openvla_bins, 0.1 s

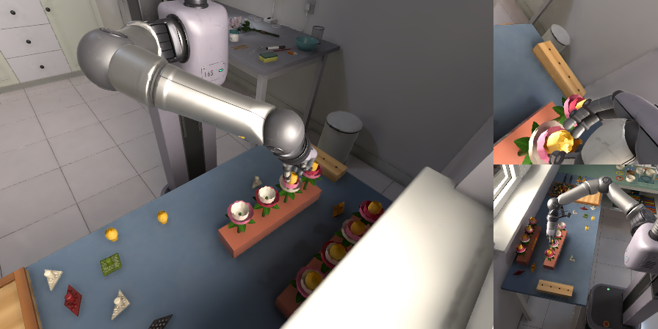R 109 22 563, -3 72 69, 70 -47 53, 25, tips 13 19 104, 20 56 105, 5 56 105, -8 36 47. Base. Camera 549, 6 -71 -70

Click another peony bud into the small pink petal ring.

128 126 126 128 128 128 87 128 128 128 128 128 128 128 128 128 128 128 129 128 128 128
